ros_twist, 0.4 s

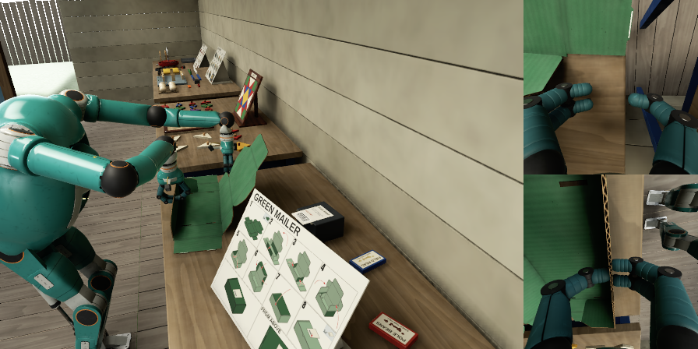R 438 -41 831, 0 18 -98, -100 -1 -1, 0, tips 0 -8 126, 12 8 129, -12 8 129. L 642 253 795, -4 -14 -99, -3 99 -14, 45, tips 0 31 129, 12 -31 131, -12 -31 130. Base. Camera 624 -1299 1500, 10 90 -42, 99 -12 -3

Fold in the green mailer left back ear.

right_twist: {linear: {x: 0.000, y: 0.000, z: 0.000}, angular: {x: 0.00, y: 0.00, z: 0.00}}
right_gripper: {position: 0.000}
right_thumb: {thumb_x: 0.000, thumb_y: 0.000, thumb_z: 0.000}
right_index: {index_x: 0.000, index_y: 0.000, index_z: 0.000}
right_middle: {middle_x: 0.000, middle_y: 0.000, middle_z: 0.000}
left_twist: {linear: {x: 0.015, y: -0.007, z: -0.002}, angular: {x: 0.00, y: 0.01, z: 0.00}}
left_gripper: {position: 0.045}
left_thumb: {thumb_x: 0.000, thumb_y: 0.000, thumb_z: 0.000}
left_index: {index_x: 0.000, index_y: 0.000, index_z: 0.000}
left_middle: {middle_x: 0.000, middle_y: 0.000, middle_z: 0.000}
cmd_vel: {linear: {x: 0.000, y: 0.000}, angular: {z: 0.000}}
